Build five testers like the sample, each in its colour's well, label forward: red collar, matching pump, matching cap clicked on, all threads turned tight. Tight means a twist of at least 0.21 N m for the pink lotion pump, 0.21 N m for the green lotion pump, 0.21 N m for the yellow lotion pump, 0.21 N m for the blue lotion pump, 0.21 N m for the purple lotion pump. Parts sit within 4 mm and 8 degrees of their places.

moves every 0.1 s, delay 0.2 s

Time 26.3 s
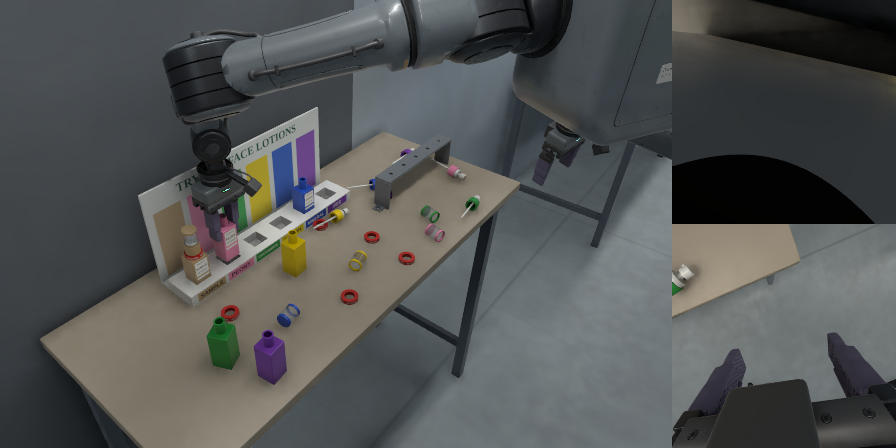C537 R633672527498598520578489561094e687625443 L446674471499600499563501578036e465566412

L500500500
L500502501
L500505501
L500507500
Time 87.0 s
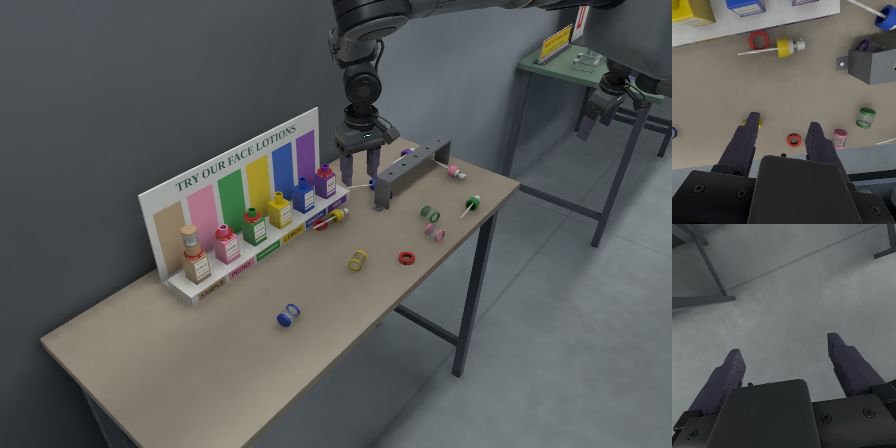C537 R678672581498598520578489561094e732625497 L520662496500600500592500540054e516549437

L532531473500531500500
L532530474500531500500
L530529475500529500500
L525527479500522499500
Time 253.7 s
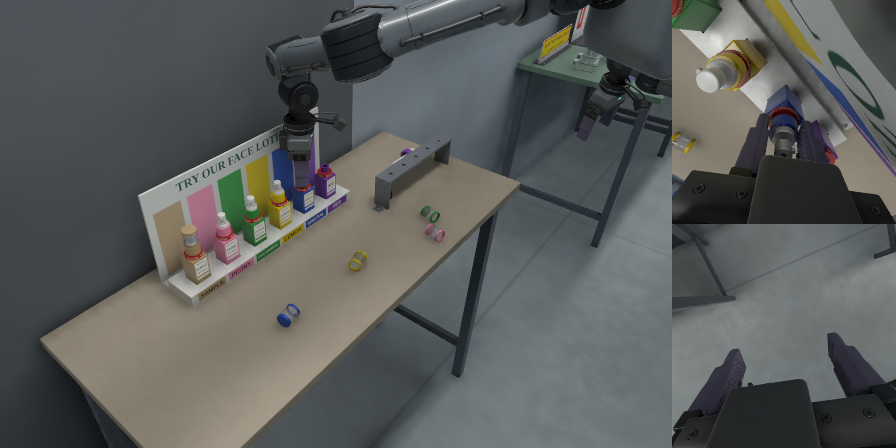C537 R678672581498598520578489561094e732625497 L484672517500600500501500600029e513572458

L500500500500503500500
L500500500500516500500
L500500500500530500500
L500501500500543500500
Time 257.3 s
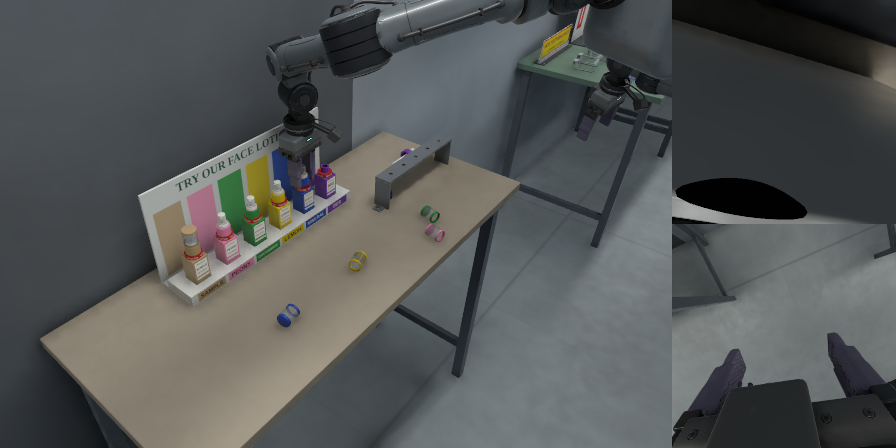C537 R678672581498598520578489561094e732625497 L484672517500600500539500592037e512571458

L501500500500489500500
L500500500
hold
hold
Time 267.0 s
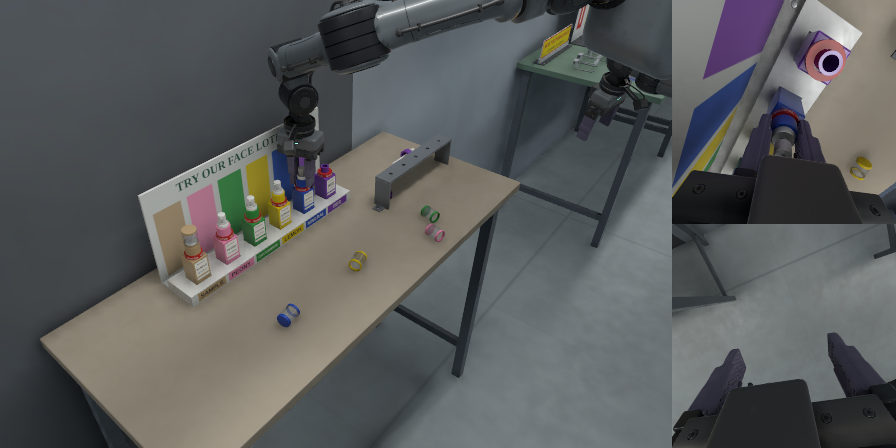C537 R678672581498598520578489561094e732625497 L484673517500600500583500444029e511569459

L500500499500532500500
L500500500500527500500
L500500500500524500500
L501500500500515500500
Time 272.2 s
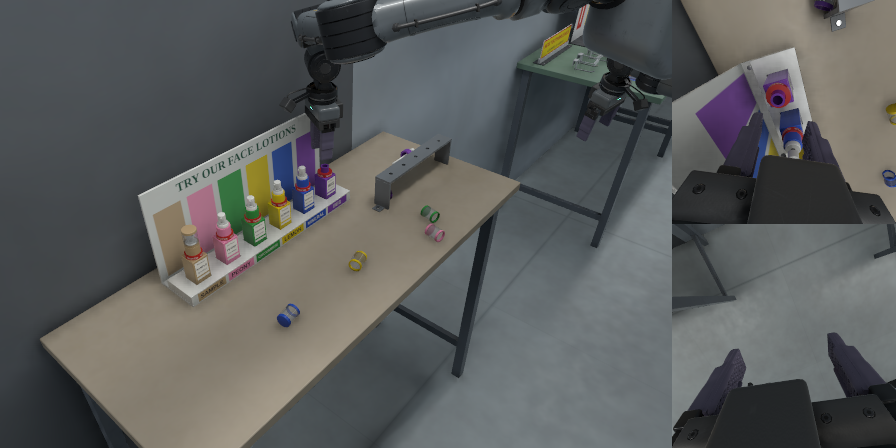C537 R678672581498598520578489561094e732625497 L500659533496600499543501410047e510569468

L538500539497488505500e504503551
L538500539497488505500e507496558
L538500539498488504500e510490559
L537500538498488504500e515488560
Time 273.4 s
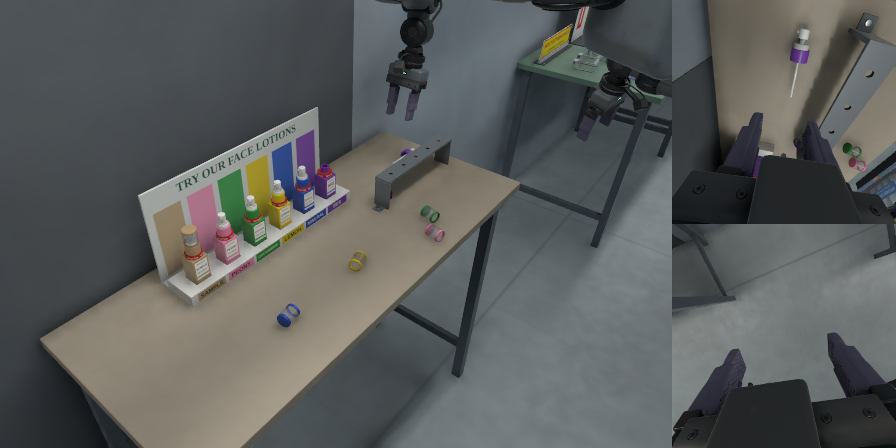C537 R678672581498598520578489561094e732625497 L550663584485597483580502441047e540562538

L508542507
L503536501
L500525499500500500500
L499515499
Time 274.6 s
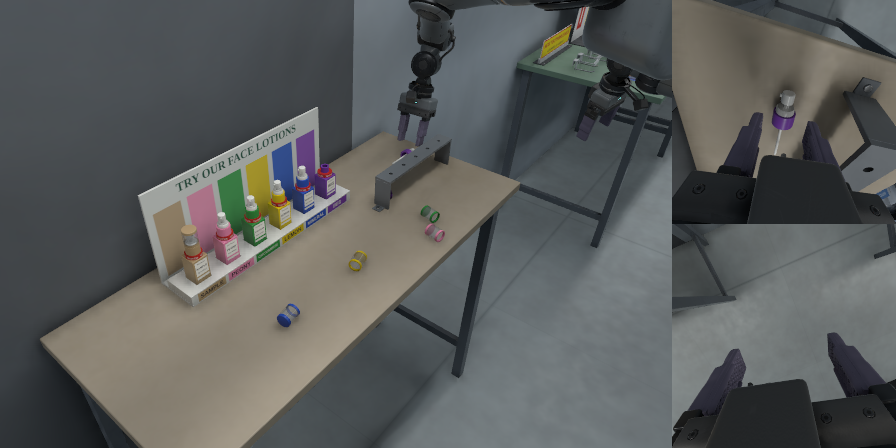C537 R678672581498598520578489561094e732625497 L555688589485597480582500442047e557577545

L497517496
L498511498500500500500
hold
L500501500
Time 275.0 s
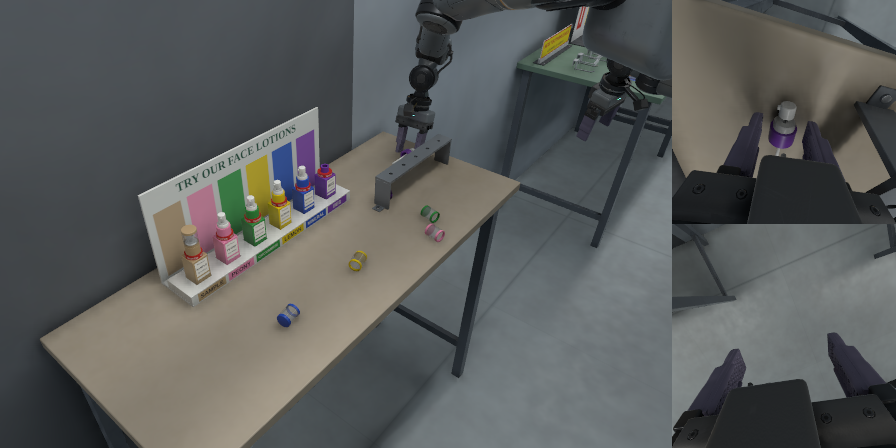C537 R678672581498598520578489561094e732625497 L554696588485597480581500441040e561582545

L500500500500500500490
L500500500500500500490
L500500500500500500490
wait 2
L501493500
L500485500501500499500
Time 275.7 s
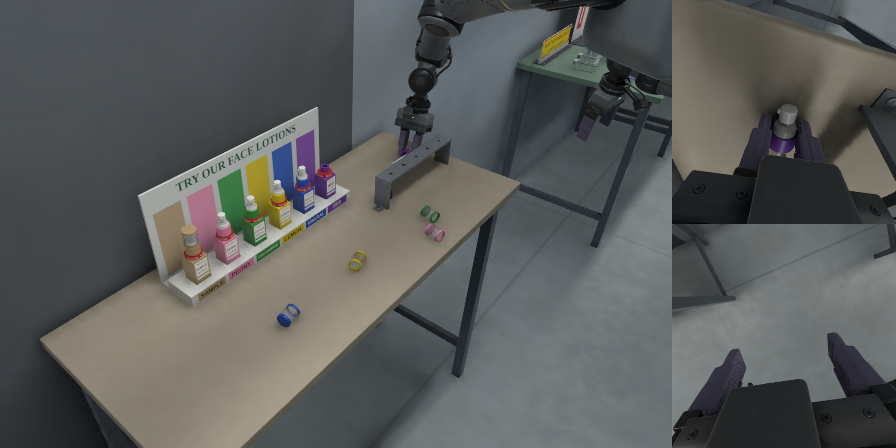C537 R678672581498598520578489561094e732625497 L554696588485597480581500442029e562582545

L494476495504498496500
L488471489509496493500e436476470
L484475486515495489500e426480449
L484483485520494486500e430487434
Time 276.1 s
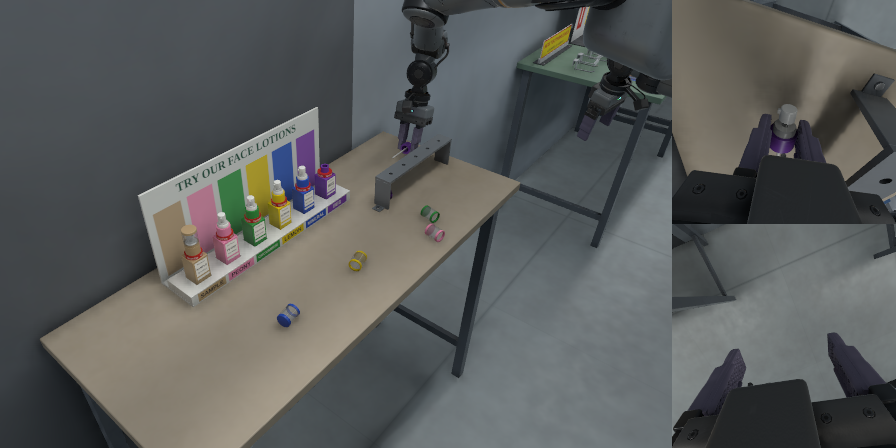C537 R678672581498598520578489561094e732625497 L552687585491599486583500444029e544574538

L485487484524492484500e438492422
L484486484527491481500e449495414
L483485484529491479500
L482482484530491478500
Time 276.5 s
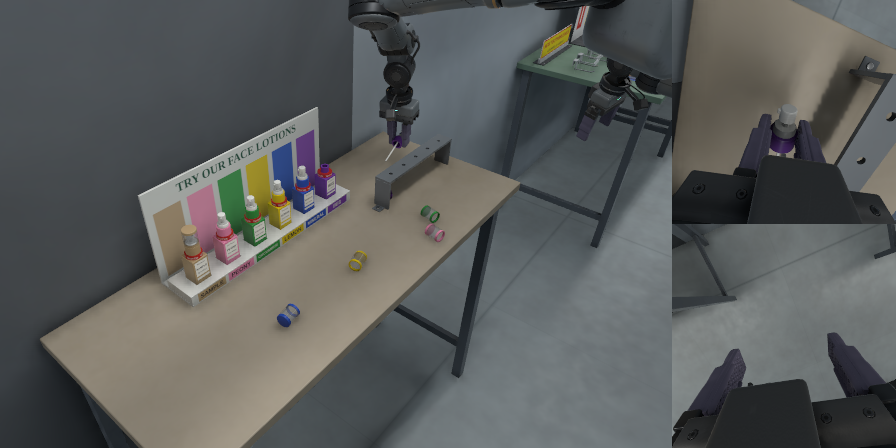C537 R678672581498598520578489561094e732625497 L545680579514597521588497453029e517570506

L481481482530491478500
L478479480530491479500
L474477477529491481500
L469475473527489485500
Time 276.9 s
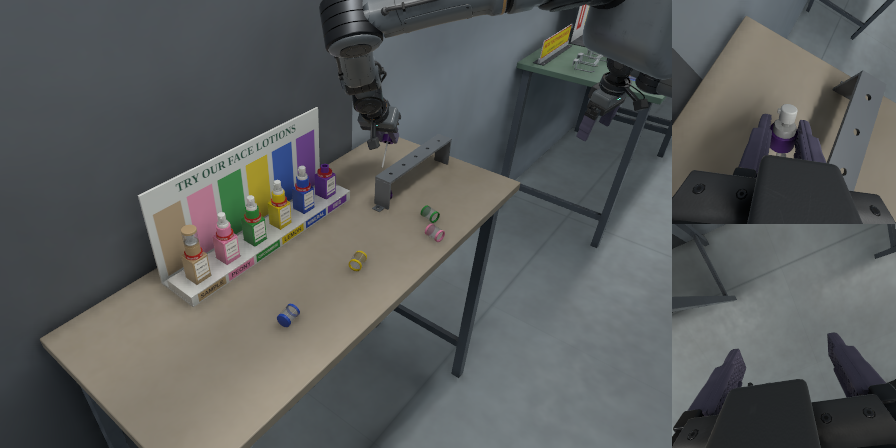C537 R678672581498598520578489561094e732625497 L537671571535570562592487462029e510570473

L467475470523487491500
L465477467519485497500
L463478467515483501500
L462478467513482504500
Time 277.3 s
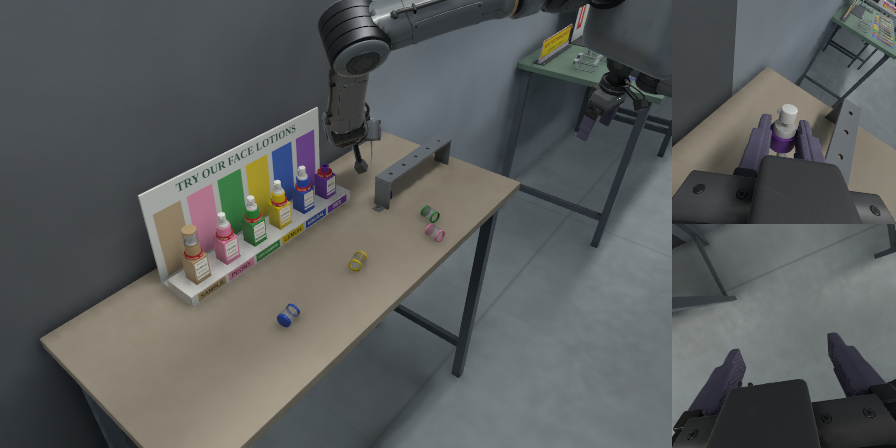C537 R678672581498598520578489561094e732625497 L523660559529540587596485475029e512568456

L463479467512482506500
L464479466512483507500
L466480467510487506500
L471484471507492505500
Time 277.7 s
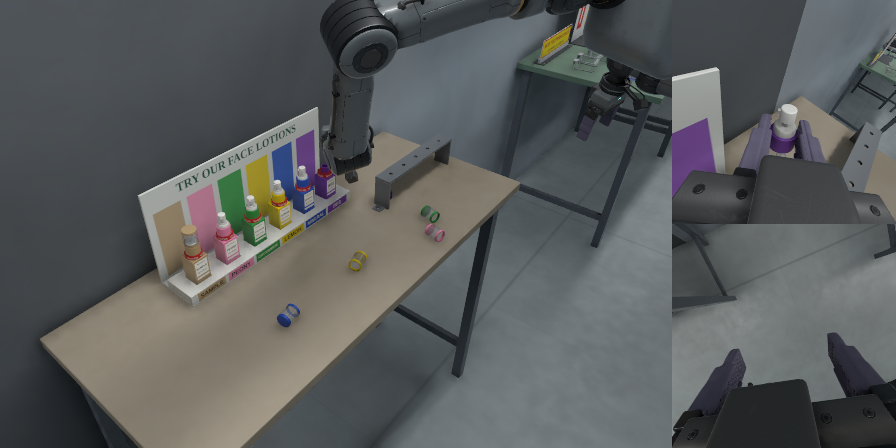C537 R678672581498598520578489561094e732625497 L507650545502524597600495499029e513565448

L478492478504495503500
L488501487
L496506495
L499505499500500501500
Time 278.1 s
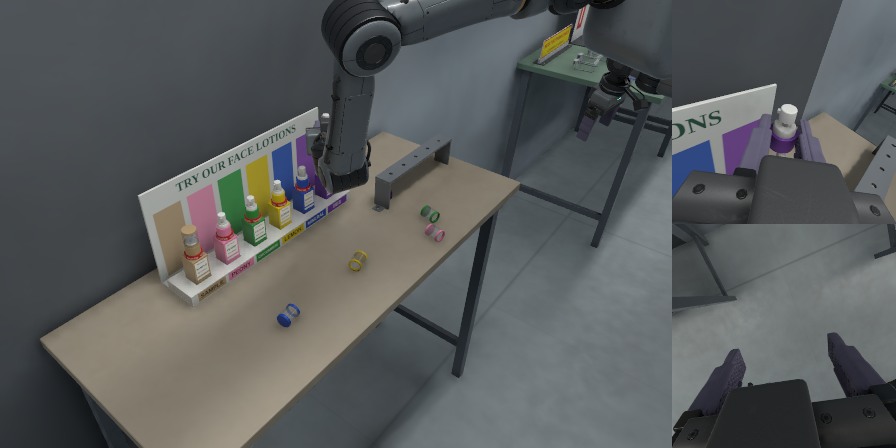C537 R678672581498598520578489561094e732625497 L497646535493517598600499507029e514564446

hold
hold
hold
L500504500
L500509500499500500500
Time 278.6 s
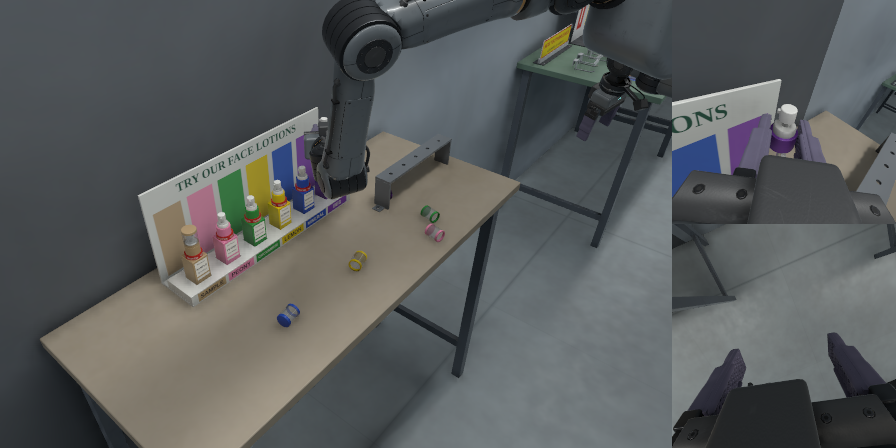C537 R678672581498598520578489561094e732625497 L497647535493517598600500507029e514565446

L500515500e500511508
L500520500e501517511
L501522501e502521513
L501523500e504522510
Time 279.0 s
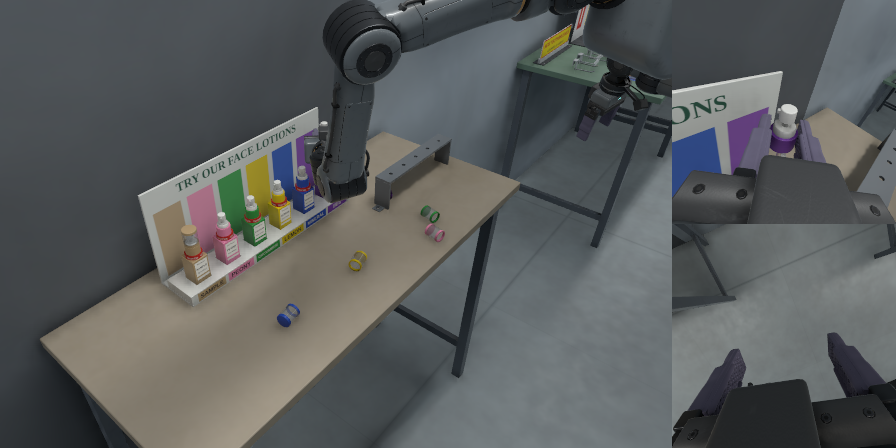C537 R678672581498598520578489561094e732625497 L497652535493518598600500507029e514570449

L500517500
L500512499
L499505500
hold
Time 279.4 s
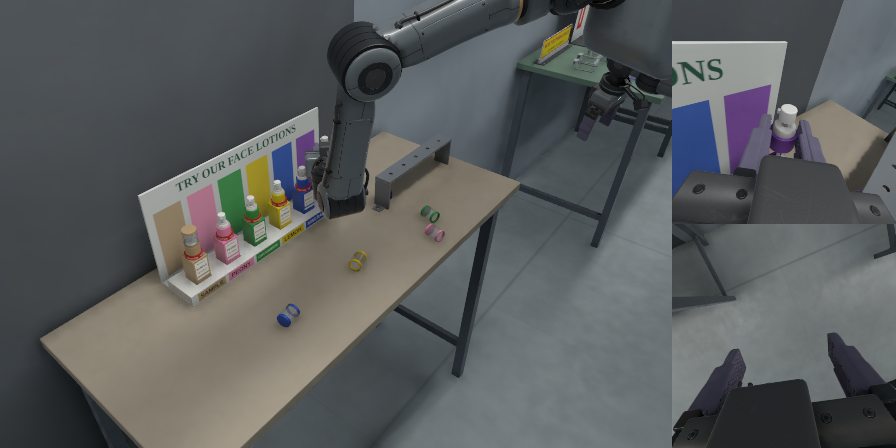C537 R678672581498598520578489561094e732625497 L497661535493518598600500507029e516578453

L500500500
hold
L500501500
L500504500
L500507500
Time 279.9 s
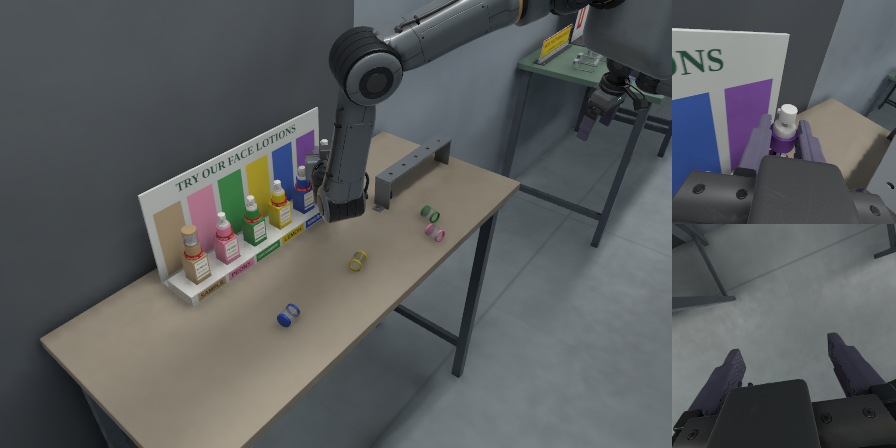C537 R678672581498598520578489561094e732625497 L497662535493518598600500507029e516578453

L500510500
L500510500
L500507500
L500505500
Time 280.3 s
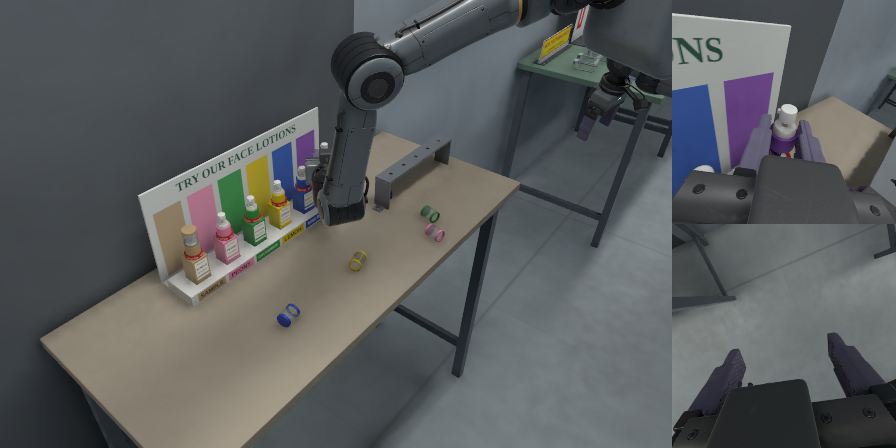C537 R678672581498598520578489561094e732625497 L497665535493518598600500507029e517582454

hold
hold
hold
L499502500
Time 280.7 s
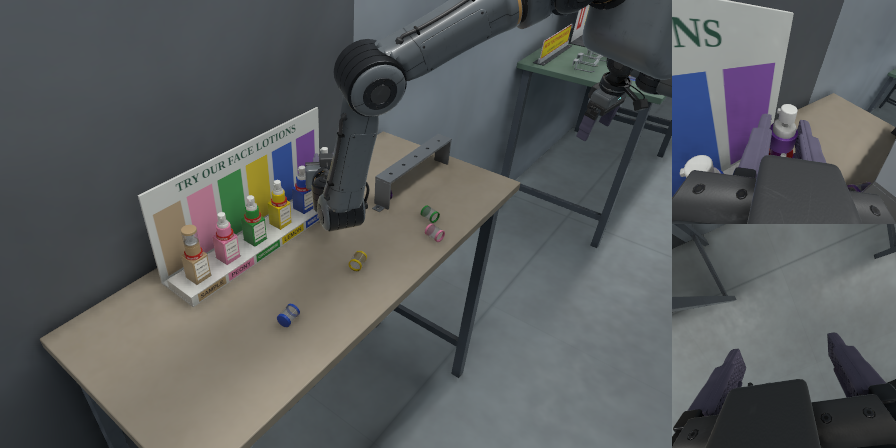C537 R678672581498598520578489561094e732625497 L497667535493518598600500507029e518583455

L499504500
L500504500
hold
hold
L501500500
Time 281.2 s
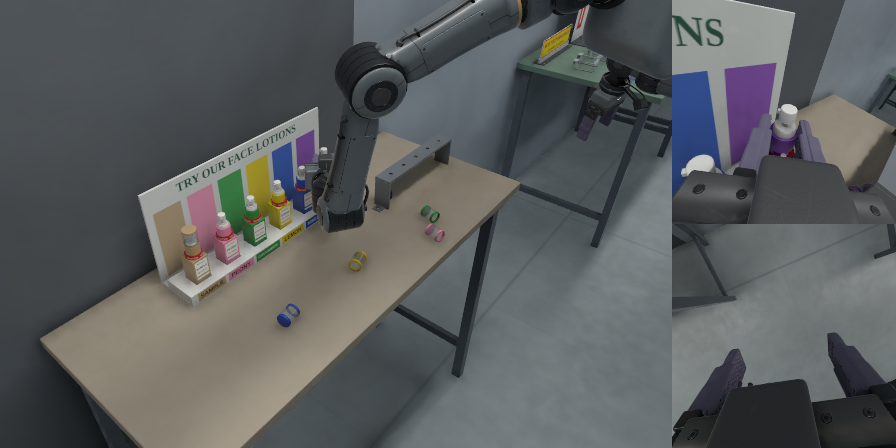C537 R678672581498598520578489561094e732625497 L496667535493517598600500507029e518585455

L501496500
L500489500
L500485500
L500489500
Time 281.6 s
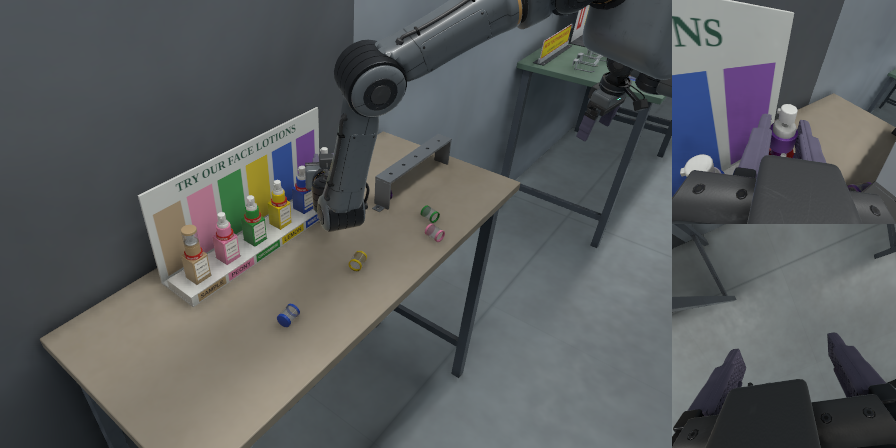C537 R678672581498598520578489561094e732625497 L497666535493518598600500507029e517581454

L500494500
hold
L500499500
hold
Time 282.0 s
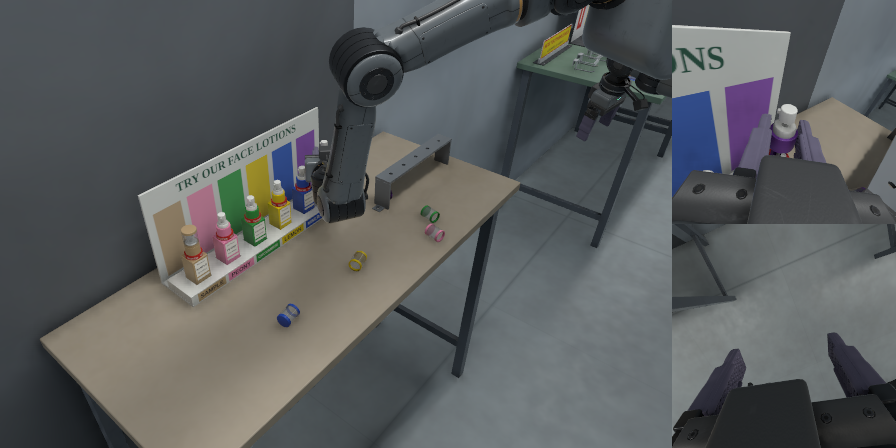C537 R678672581498598520578489561094e732625497 L497662535493518598600500507029e516578453

hold
L500504500
L500508500
L501510501
L501510501
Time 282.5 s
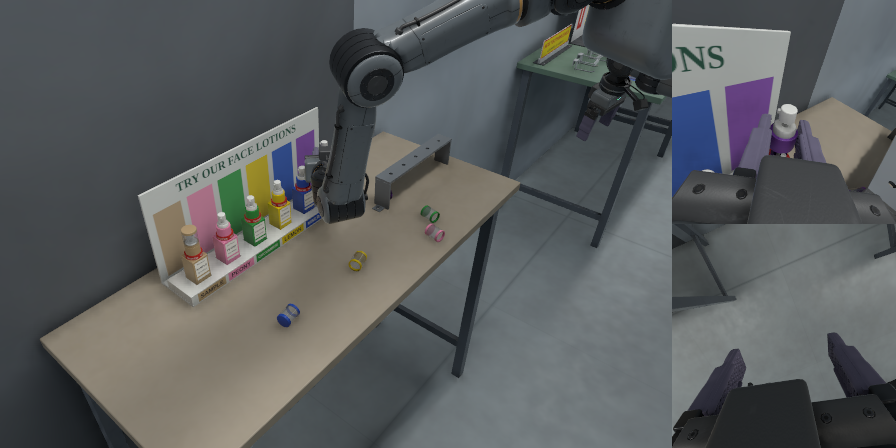C537 R678672581498598520578489561094e732625497 L497663535493518598600500507029e516580453

L500507500
L500505500
hold
hold
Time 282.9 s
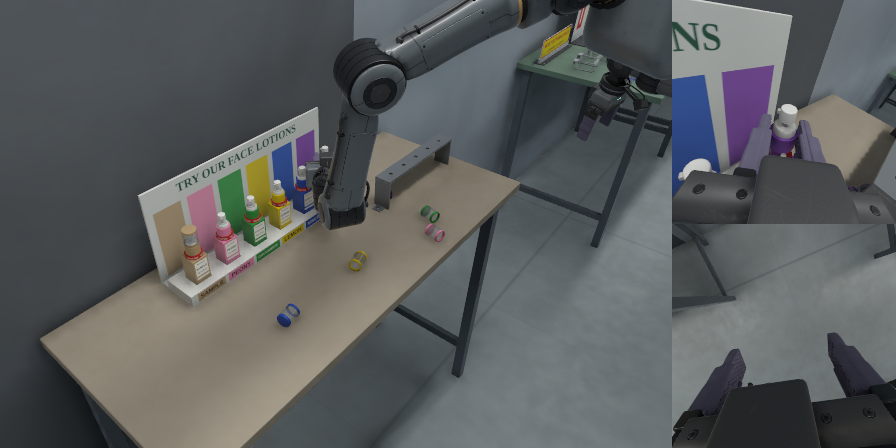C537 R678672581498598520578489561094e732625497 L497666535493518598600500507029e518583454

hold
L499502499
L499504499
L500504500
hold
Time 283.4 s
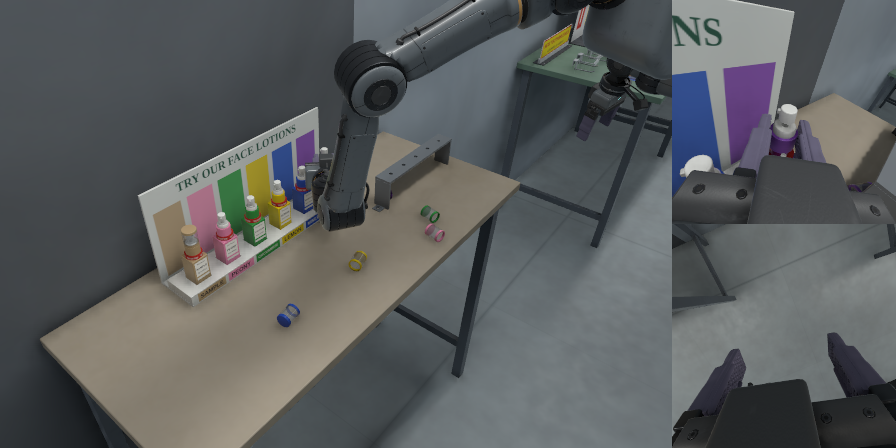C537 R678672581498598520578489561094e732625497 L496668535493518598600500507029e518584455

hold
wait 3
L500500500500500499513
hold
L500501500
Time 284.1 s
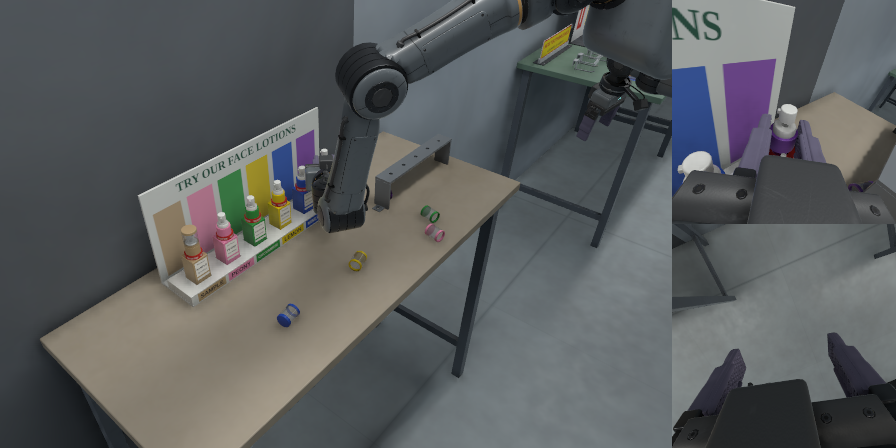C537 R678672581498598520578489561094e732625497 L497668535493518598600499507029e518585455

hold
hold
hold
hold
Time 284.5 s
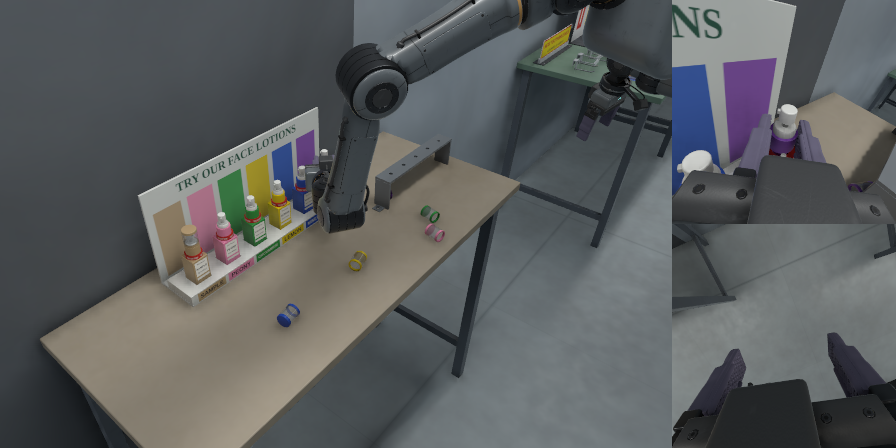C537 R678672581498598520578489561094e732625497 L497668535493518598600499507029e518585455

hold
hold
hold
L500498498497499497500
L500496496492498492500
